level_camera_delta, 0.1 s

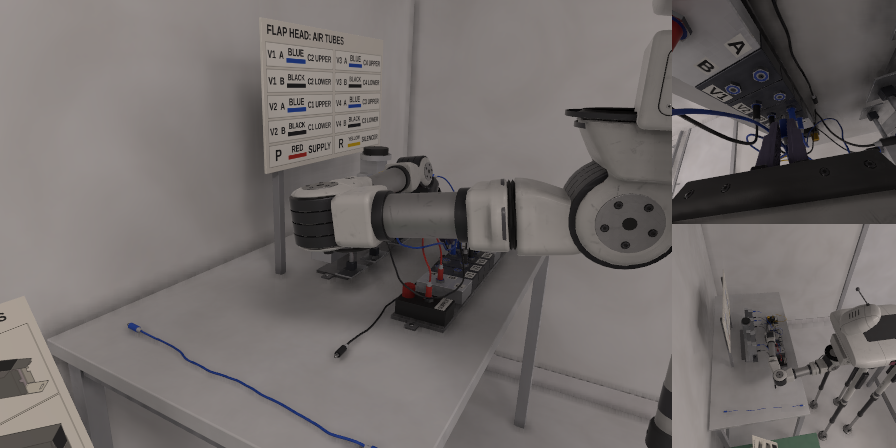R 265 344 1059, 46 77 44, -69 1 72, 11. Base. Camera 1300, 0 28 96, 100 -1 0

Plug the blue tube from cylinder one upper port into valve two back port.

R499501500500500500489
